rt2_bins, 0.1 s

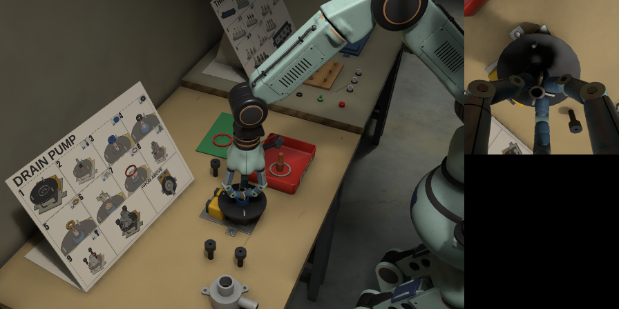R 397 335 91, 1 0 -100, -56 83 0, 18, tips 0 -20 146, 10 6 144, -16 10 145. Base. Camera -73 1094 976, 42 -63 -65, -83 -56 1

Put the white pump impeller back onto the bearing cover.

0 128 128 131 128 128 127 161 128 120 128 137 133 129 120 132 128 128 128 128
